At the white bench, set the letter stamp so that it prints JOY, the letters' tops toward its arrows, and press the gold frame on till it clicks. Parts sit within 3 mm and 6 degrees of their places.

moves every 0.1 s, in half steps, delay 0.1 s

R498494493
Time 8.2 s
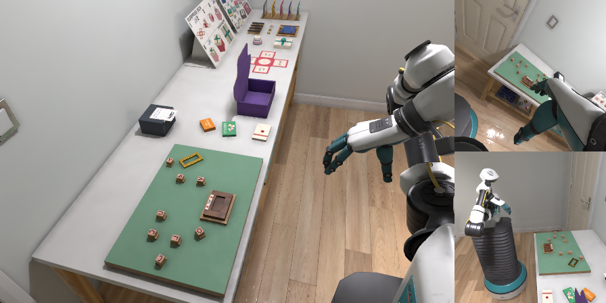C543 R565623362500600500404500527096t515488623i521606624m504606625r487607622l472604602e612618416

Rm500498500
Ri498500500m500481499r500489501l500498501
Ri496500500m500456485r500458494l502476507
Ri495500500m502446462r502437467l506446496
Rm502461457r503452448l507440467
Ri498500500m502485471l504464455
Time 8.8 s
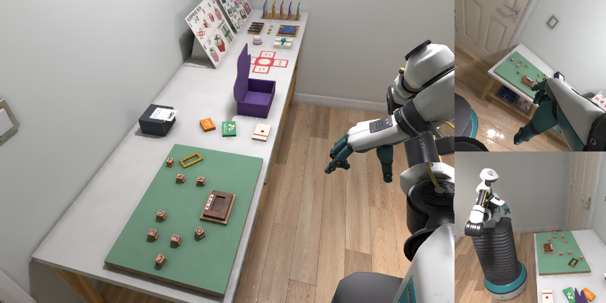C543 R565623361500600500404500527079t515488623i517606624m504559607r488560612l475574609e612617416

Rm501496488l501491467
Rm500499494l500501488
Rm500500496r500500495l501501495
R498492493l501501496e489500502
R498482493r500500498l501500498e490490503
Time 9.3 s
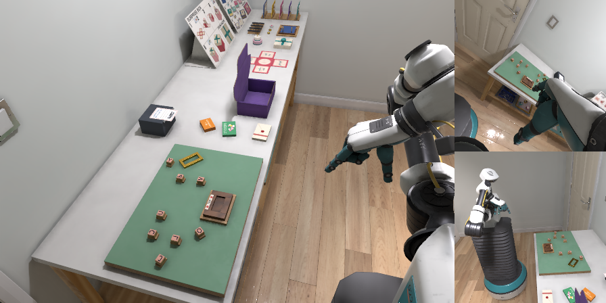C543 R565623361500600500404500527072t515488623i515606624m506543575r490540569l479538562e612617416

R499468494r500500499l500500499e494476501
R500454493e504462498
R499444492502500501500e536444489
R499434492e570426478
R498438493e550432483
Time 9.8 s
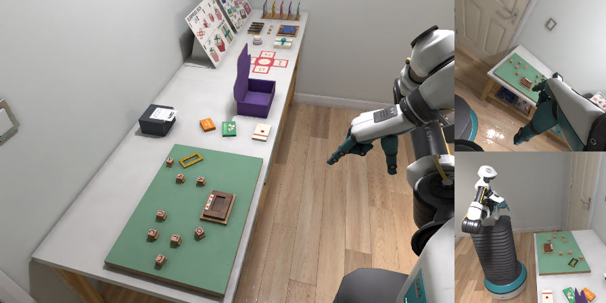C543 R565616362499600500404499527072t515488623i515606624m506544575r490540566l479539560e616610415

R498446493e516448495
R493452492e488462506
R492448494e499454502
R494448495e499452502
R495450494e492458504
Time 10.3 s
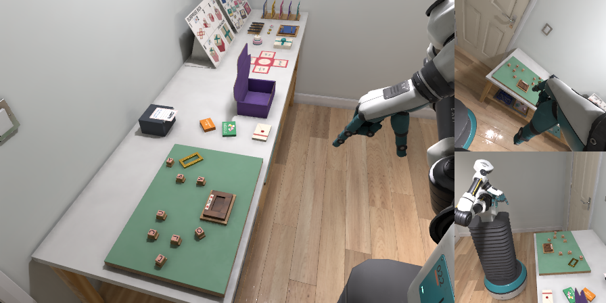C543 R565603361499600501404499527072t515488623i515606624m506544575r490540566l479539560e625595412

R496452492e484462508
R495448494e495456504
R494448495e495456504
R494450495e492456504
R495452494498500499500e484462508
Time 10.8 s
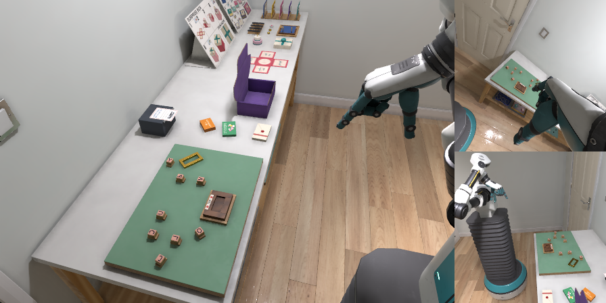C543 R565592362499600501404499527072t515488623i515606624m506544575r490540566l479539560e627583411

R495454494e485462506
R494454495e488462506
R494458495e472472511
R495468494e426496524
R493482492e431508521
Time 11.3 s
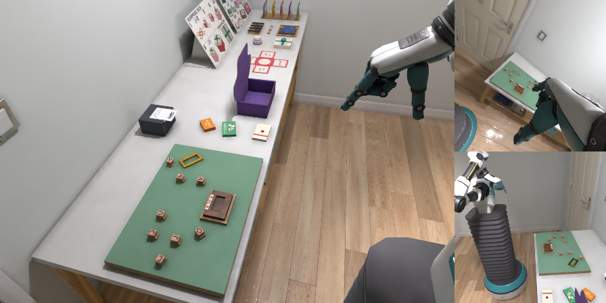C543 R565582362500600500404500527072t515488623i515606624m506544575r490540566l479539560e626573412

Re462508511
hold
hold
hold
hold
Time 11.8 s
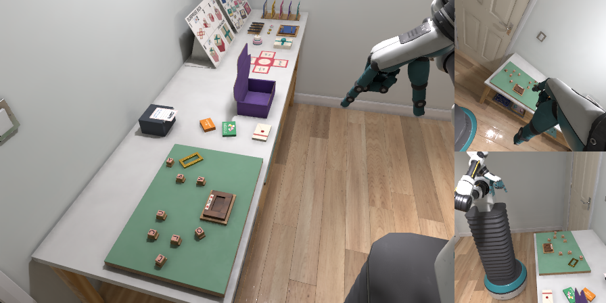C543 R564581361500600500404500527072t515488623i515606624m506544575r490540566l479539560e618573414

hold
R495494494498500499500
R494494491497500498500
R492494487494500495500
R494494485488500493500e494502501
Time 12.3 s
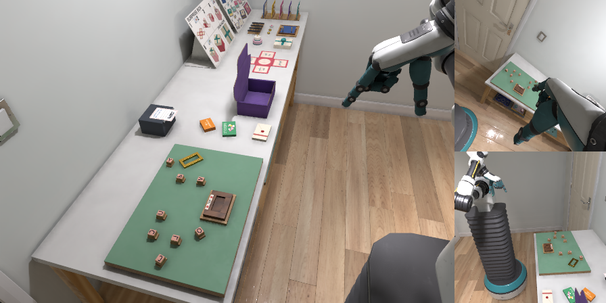C543 R565580361500600499404500527072t515488623i515606624m506544575r490540566l479539560e617574415

R494492481483498492500e466516509
R491492478477498490500
R490492477475498486500
R489490474471500485500
R491486473468500483500
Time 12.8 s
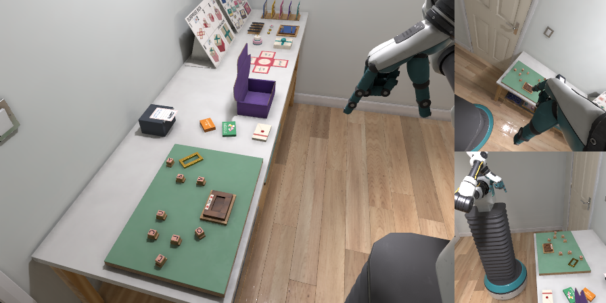C543 R564580357508598484404512525072t515488623i515606624m506544575r490540566l479539560e615575415

R490484470463502482500
R487482470459502479500
R483478472455504476500
R481474476452504474500
R479470479449508471500
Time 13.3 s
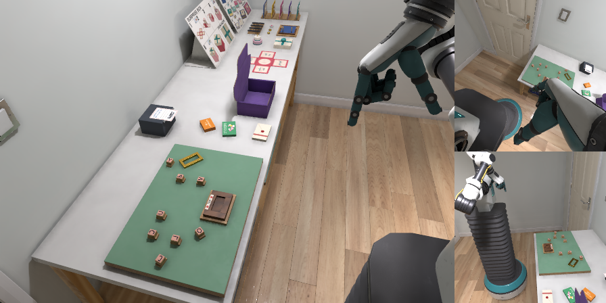C543 R563577351522586454408534519072t515488623i515606624m506544575r490540566l479539560e612578416

R474466481446510469500e483526502
R467462487444512465500e498518499
R462460494441514463500e498522499
R455458503437516460500e486536499
R446462515435518456500e487540498
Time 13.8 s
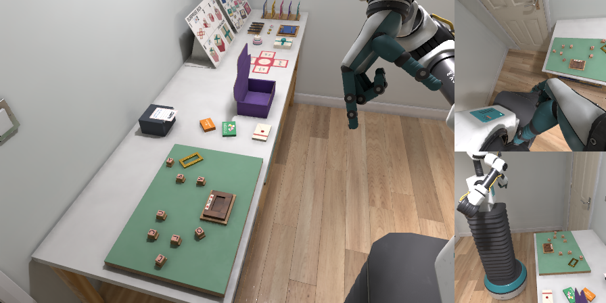C543 R558569347535548420422563504072t515488623i515606624m506544575r490540566l479539560e610583416

R435464529433522452500e491540498
R429470541433524449500e494542495
R422478556433526446500e501546496
R417490570429528444500e503544492
R410506585429530441500e512546491
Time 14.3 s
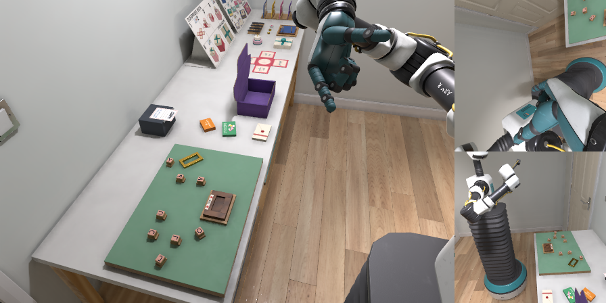C543 R544559355525484405451583473072t515488623i515606624m506544575r490540566l479539560e608592415

R408524601429532438500
R410544615430534437500
R416570627428536436500
R427594640428538436500
R438616651427542434500
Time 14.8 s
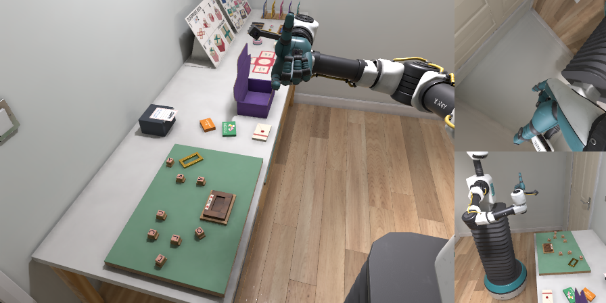C543 R521565382478430432480572433072t515488623i515606624m506544575r490540566l479539560e612603412

R452642669422546431500
R466666690414556428500
R483674705409566428500
R492650692414566438500
R497612663426562452500
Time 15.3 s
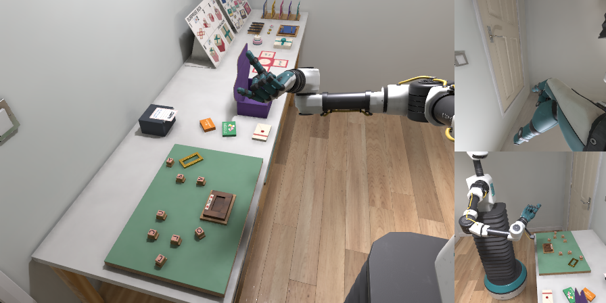C543 R508601428422437504474526407072t515488623i515606624m506544575r490540566l479539560e620612407

R493582635436556462500
R491560611441548468500
R490548593445542473500
R489540577447538475500
R490536563448534476500
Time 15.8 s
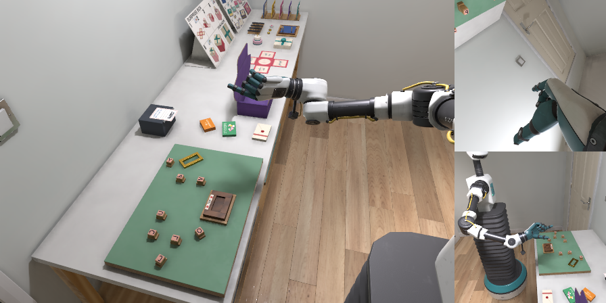C543 R507625463423483562439491422072t515488623i515606624m506544575r490540566l479539560e622614406

R494534548449530479500
R495534536450528480500e488496506
R496536525450526480500e487494508
R499538514450522480500
R504538505452520481500
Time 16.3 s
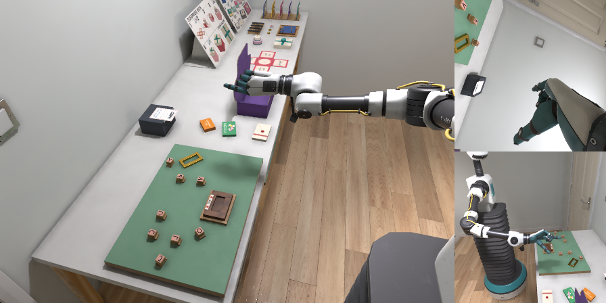C543 R507638477442526577419476447072t515488623i515606624m506544575r490540566l479539560e619615406

R506536495456516479500
R510536490459516479500
R514532488461514478500
R517532488463512479500
R520528487466510479500
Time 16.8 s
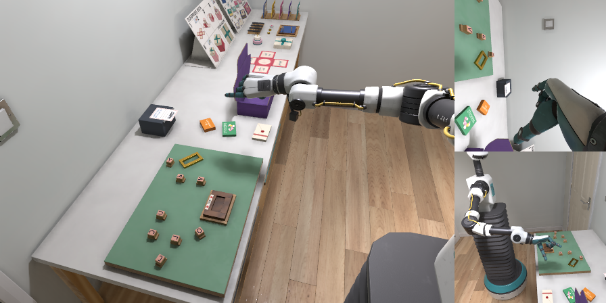C543 R509650477461562568408475470072t515488623i515606624m506544575r490540566l479539560e616614407

R522526487470508477500
R525522487473506477500
R525518487476504479500
R527514488479502481500
R527510488480502483500
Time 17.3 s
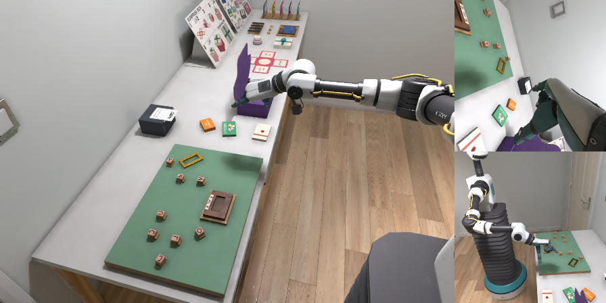C543 R515657474478583551403486481072t515488623i515606624m506544575r490540566l479539560e614611409

R524506488482502484500
R522504487484500485500
R521502489487500488500
R517500490490500490500
R514500491492500491500
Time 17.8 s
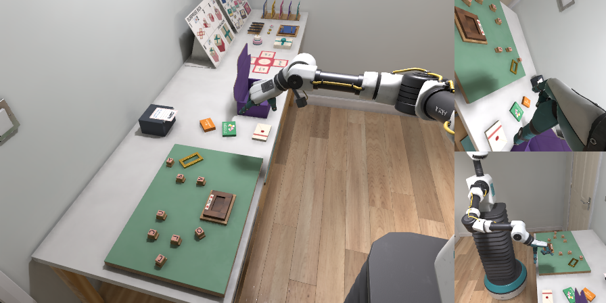C543 R522660471489592539402496483072t515488623i515606624m506544575r490540566l479539560e613608410

R512500491492498494500
R508498493
R505496494497500498500
hold
hold
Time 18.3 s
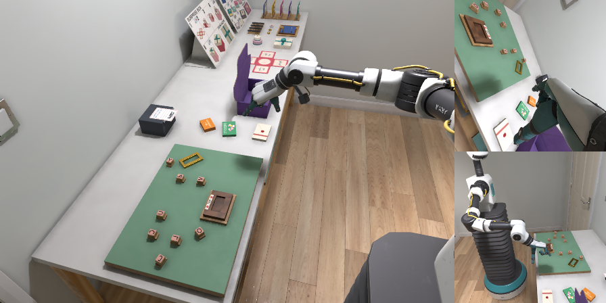C543 R524661470494594534402499483072t515488623i515606624m506544575r490540566l479539560e613607411

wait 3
R501496496
R502494494
hold
R501494496
hold
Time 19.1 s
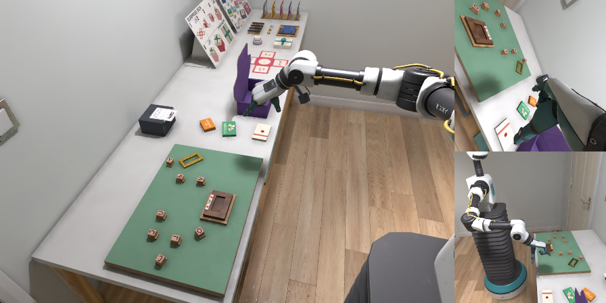C543 R524661470494594533401500483072t515488623i515606624m506544575r490540566l479539560e614606411

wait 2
B499499501
B498497505
B496494509
B494491513
B493488517
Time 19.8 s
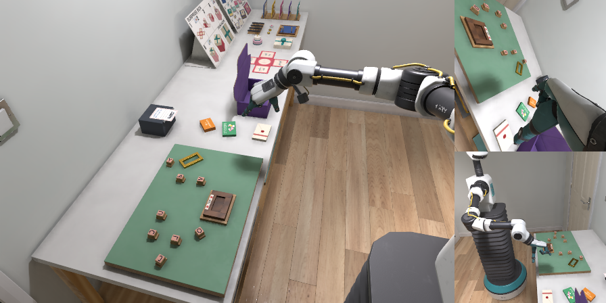C543 R523661469494594533402500481072t515488623i515606624m506544575r490540566l479539560e613606412

B491486521
B489483525
B488481528
B487478532
B485476535
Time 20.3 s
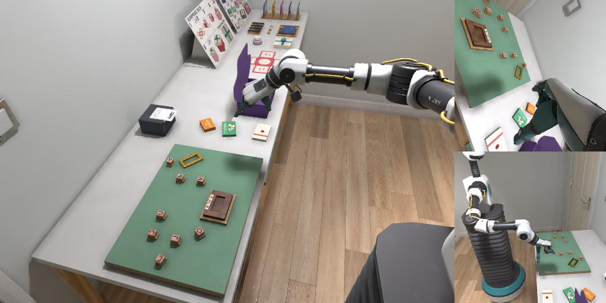C543 R515661470491594533404500474072t515488623i515606624m506544575r490540566l479539560e610606420

B483474538
B483472540
B482470543
B481468546
B480467548
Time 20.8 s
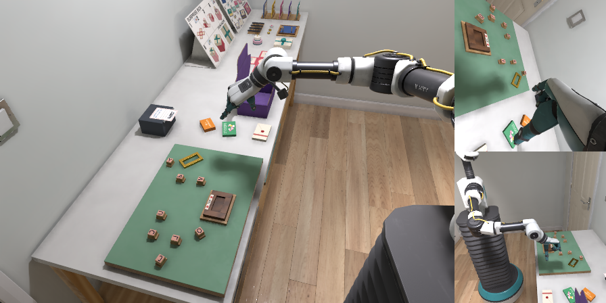C543 R502661469486594531408500460072t515488623i515606624m506544575r490540566l479539560e603606433

B479466550
B478465551
B478463552
B478463553
B478462555
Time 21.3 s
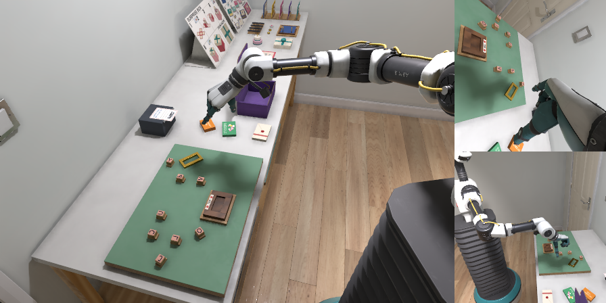C543 R486661465481594528417500444072t515488623i515606624m506544575r490540566l479539560e591606448

B478463554
B478463553
B478463553
B478463553
B478464553
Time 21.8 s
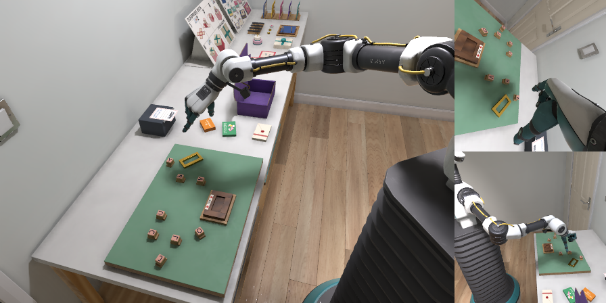C543 R469661458476594524430500429072t515488623i515606624m506544575r490540566l479539560e575606462

B479465551
B480466549
B480467547
B481469545
B482471542
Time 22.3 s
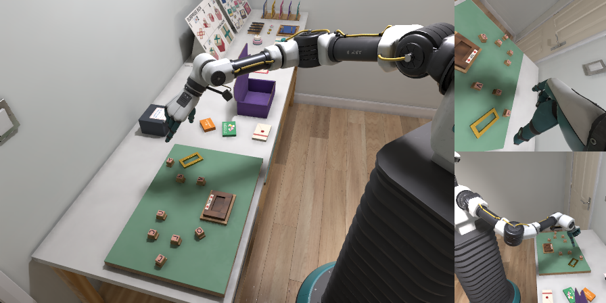C543 R454661448472594519445500417072t515488623i515606624m506544575r490540566l479539560e558606472

B483473539
B484475537
B486477534
B488479530
B489481527
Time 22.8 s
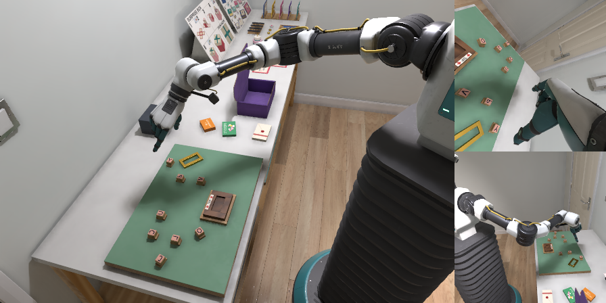C543 R445661438469594514457500410072t515488623i515606624m506544575r490540566l479539560e544606477

B490485523
B491487519
B493490515
B495492511
B497495507
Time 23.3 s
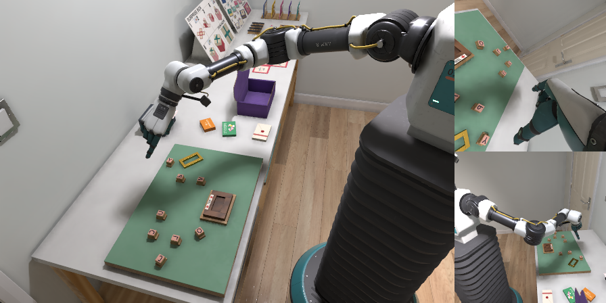C543 R440661432468594512465500406072t515488623i515606624m506544575r490540566l479539560e536606479

hold
hold
hold
hold
hold
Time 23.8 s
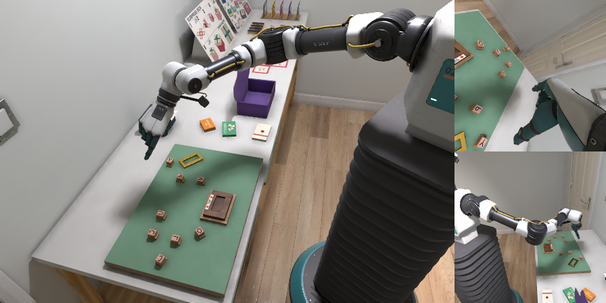C543 R439661431468594512466500406072t515488623i515606624m506544575r490540566l479539560e535606480

R504514515t500504501i500496501
R506532532t500512502i500489502
R507554550502502501500t500513501i500486501
R507566560t500512500i500487500
R508578566t500510500i500489500
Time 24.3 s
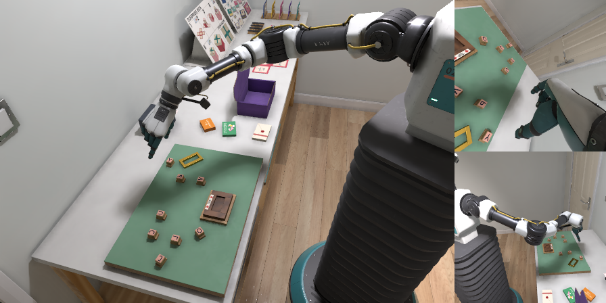C543 R439667437468594512465500406055t515499625i515594626m506544575r490540566l479539560e536606481

R508584566500500503500t500512500i500488500
R508580556t500507500i500494500
R507568543t500512499i500489499m500500498r500501499l500500499
R505546526t500502500i500497500m500500499r500501500l500501500
R504530515502502501500t500502500l500500501
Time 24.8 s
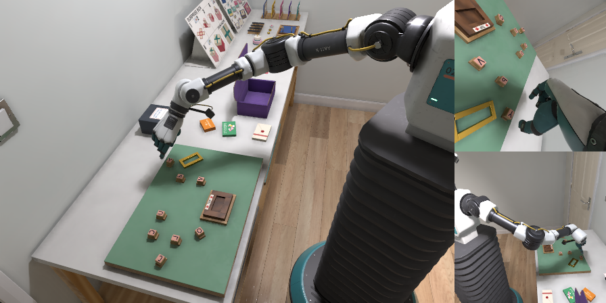C543 R440686451467594512465500406032t515514624i515578625m506544574r490540566l479539559e538614479

R504512505t501511498i501488498r500500499l500500499
Rt502526494i503473493m500500497r500500497l500500497
Rt499498500i499504500m500500501r500500501l501500500
Rt499489502r500500502l500500502
Rm500500502l500500502
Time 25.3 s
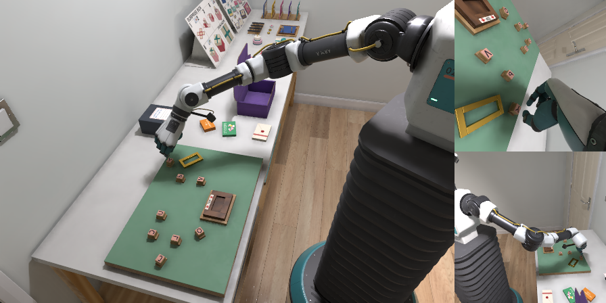C543 R441691454466593513464500407006t516531622i517560622m506544572r490540564l479539558e538617477

hold
hold
hold
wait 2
R502512497t500507500i500496500
R501530496
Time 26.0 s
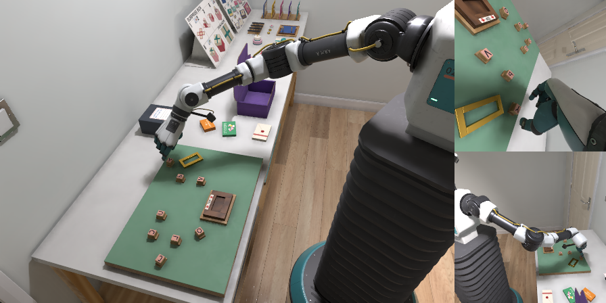C543 R440691454466593513464500407028t515517624i515577625m506544574r490540566l479539560e538617477

R502542494i500496500
R501536496t500504500i500496500
R502522497t500504500i500496500
R504510498t500504500i500496500
R504502498t500504500i500496500
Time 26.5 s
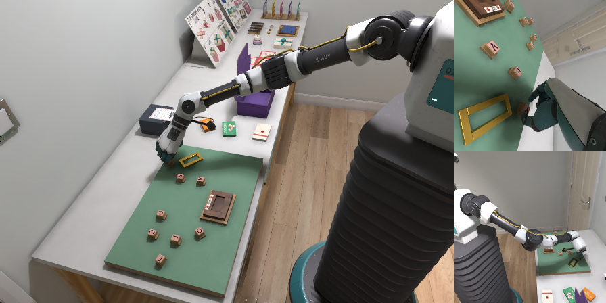C543 R440699453467593513464500407016t515526624i515570625m506544574r490540566l479539560e537623470

Rt500504500i500496500
Rt500504500i500496500
Rt500504500i500496500
Rt500504500i500496500
Rt500502499i500498499
R504488498t500507498i501494498m500500498r500500498l500500498
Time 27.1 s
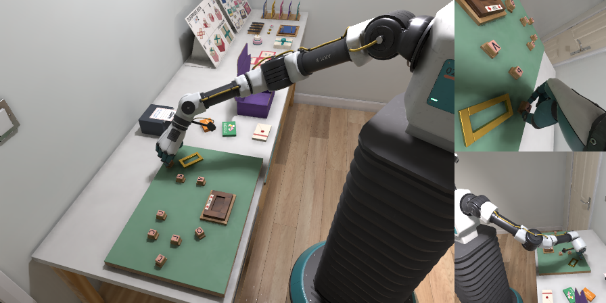C543 R440700453466593513464500407008t515531625i515566626m506544574r490540566l479539560e537624469

R503480500t501511496i502490497m500500497r500500497l501500497
R503470500m500500497
R504462498i501490497m500500497r500500497l501501497
R505458496m500500497r500500497
R504458498m500500497r500500497l500500498
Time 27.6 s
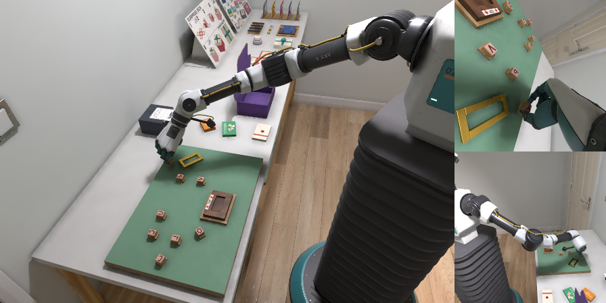C543 R440696453466593513464500407007t515533624i516565625m506544571r490540563l479540556e538621473

R504468498m500500497r500500497l500500498
R504476498
Rm500500497r500501497l500501498
hold
Rm500500497r499501498l500501498
